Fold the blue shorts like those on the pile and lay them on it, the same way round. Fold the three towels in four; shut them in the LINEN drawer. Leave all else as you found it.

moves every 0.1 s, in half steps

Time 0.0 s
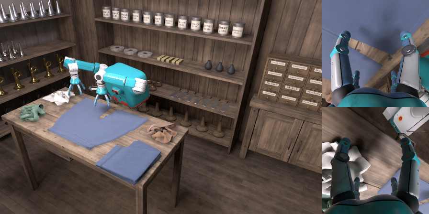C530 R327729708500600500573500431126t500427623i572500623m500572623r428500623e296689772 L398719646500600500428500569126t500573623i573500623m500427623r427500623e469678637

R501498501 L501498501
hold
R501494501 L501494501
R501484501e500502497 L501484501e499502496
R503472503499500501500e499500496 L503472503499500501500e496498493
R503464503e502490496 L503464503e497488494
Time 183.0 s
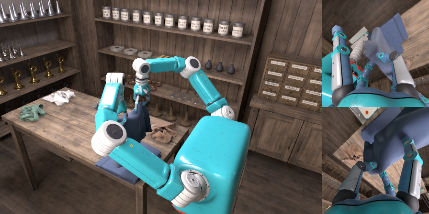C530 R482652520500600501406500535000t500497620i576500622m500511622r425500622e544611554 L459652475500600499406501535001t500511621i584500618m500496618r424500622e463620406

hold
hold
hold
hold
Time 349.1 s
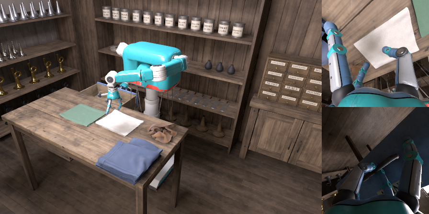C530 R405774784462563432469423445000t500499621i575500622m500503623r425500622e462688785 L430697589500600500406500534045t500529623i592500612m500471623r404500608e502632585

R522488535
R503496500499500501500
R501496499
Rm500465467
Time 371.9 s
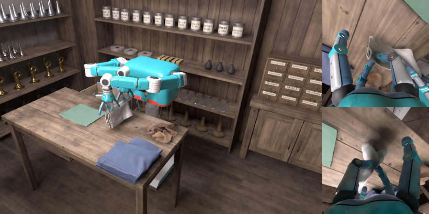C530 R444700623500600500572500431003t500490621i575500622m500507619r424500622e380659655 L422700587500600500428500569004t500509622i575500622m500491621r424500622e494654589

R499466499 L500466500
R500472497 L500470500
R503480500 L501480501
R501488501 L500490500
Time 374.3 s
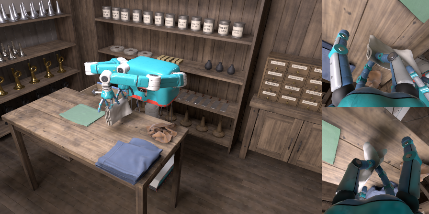C530 R443695622500600500572500431003t500490621i575500622m500507619r424500622e381656656 L422695587500600500428500569004t500509622i575500622m500491621r424500622e494651590

hold
hold
hold
hold
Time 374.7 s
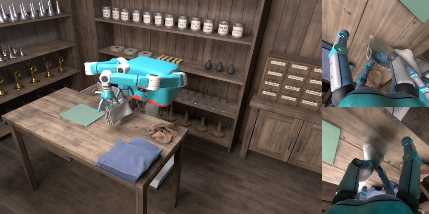C530 R443695622500600500572500431003t500490621i575500622m500507619r424500622e381656656 L422695587500600500428500569004t500509622i575500622m500491621r424500622e494651590

hold
hold
hold
hold
hold
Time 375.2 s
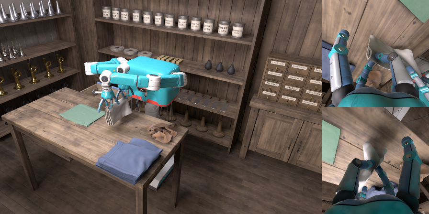C530 R443695622500600500572500431003t500490621i575500622m500507619r424500622e381656656 L422695587500600500428500569004t500509622i575500622m500491621r424500622e494651590

hold
hold
hold
hold
hold
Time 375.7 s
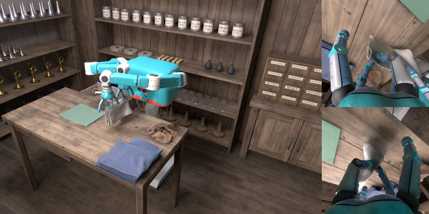C530 R443695622500600500572500431003t500490621i575500622m500507619r424500622e381656656 L422695587500600500428500569004t500509622i575500622m500491621r424500622e494651590

hold
hold
hold
hold
hold
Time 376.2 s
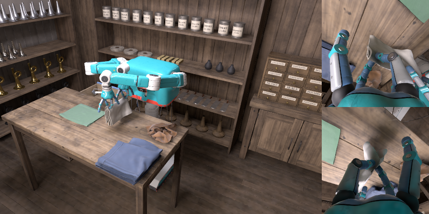C530 R443695622500600500572500431003t500490621i575500622m500507619r424500622e381656656 L422695587500600500428500569004t500509622i575500622m500491621r424500622e494651590

B500500499
B500500495
B500500488
B500500480
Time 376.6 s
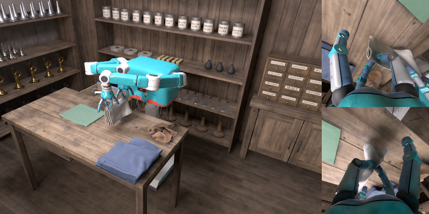C530 R443695622500600500571500430003t500490621i575500622m500507619r424500622e380656657 L420695587500600500429500570004t500509622i575500622m500491621r424500622e493651590

B500499475
L500496503 B500498469
B500497465
R499498501 B500496460
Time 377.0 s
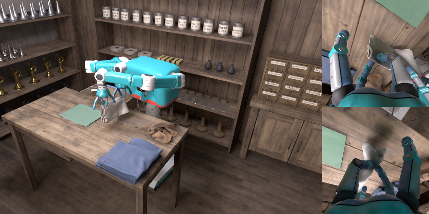C530 R437695626500600500565500424002t500490621i575500622m500506619r424500622e378656666 L412695593500600500435500576004t500509622i575500622m500491621r424500622e484651590

B500494454
R500498503 L500498503 B500493450
B500491446
B500489441
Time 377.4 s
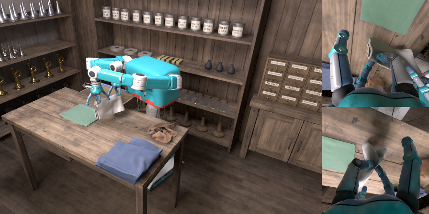C530 R429695634500600500553500415002t500491621i575500622m500506619r424500622e376656682 L399695605500600500447500585004t500509622i575500622m500491621r424500622e470651591

B501487436
L499496501 B501484433
B502482430
B503479427
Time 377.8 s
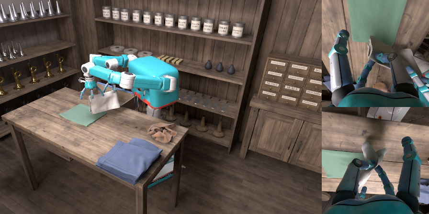C530 R419695646500600500534500406002t500491621i575500622m500506619r424500622e378656704 L384695624500600500466500594003t500508621i575500622m500491621r424500622e450651596

L500498503 B504477426
R499498501 B504474428
B504471429
B504468429
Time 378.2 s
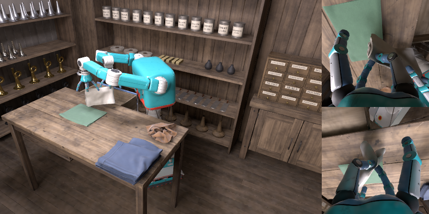C530 R410695663500600500510500400002t500491620i575500622m500506619r424500622e384656729 L370695650500600500490500600003t500508621i575500622m500492621r424500622e427651606

L499498501 B503465428
B503462431
B503459435
R500498500 B503456436
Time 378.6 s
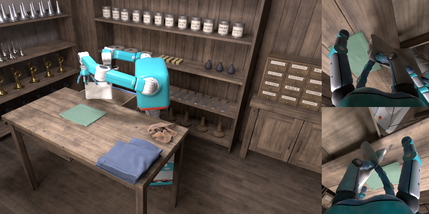C530 R404695682500600500483500401001t500491620i575500622m500506619r424500622e396656752 L362695680500600500517500599003t500508621i575500622m500492621r424500622e405651623

B503453438
B502450439
B502447442
B502444446
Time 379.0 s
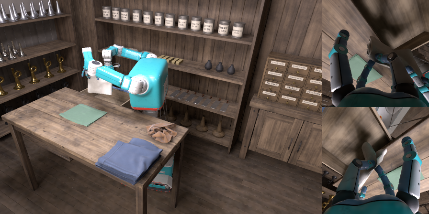C530 R402695701500600500459500409001t500491620i575500622m500506619r424500622e412656771 L361695709500600500541500591002t500507621i575500622m500492621r424500622e389651643

B501441448
B500438449
B500435454
B500432458
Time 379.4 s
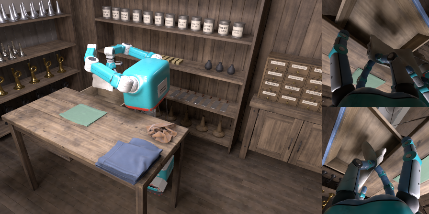C530 R403695717500600500441500419001t500491620i575500622m500506619r424500622e428656784 L365695734500600500559500580002t500507621i575500622m500492621r424500622e378651663

R500498500 B500430461
B499427465
B498425470
B498423475
